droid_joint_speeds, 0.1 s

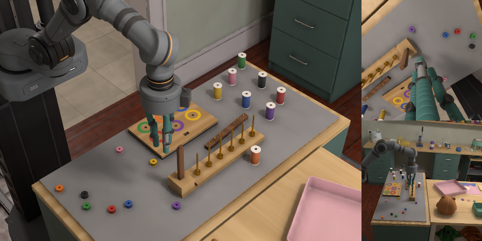R joints -13 4 34 77 -24 83 -22, 626 97 201, 0 -1 -100, 12 -99 0, 25. Torso joints 807. Camera 1376 -485 1136, -56 48 -67, 66 75 -2

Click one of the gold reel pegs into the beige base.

[-0.21, -0.20, 0.46, -0.81, -0.22, 0.48, 0.13, 0.87, 0.000]
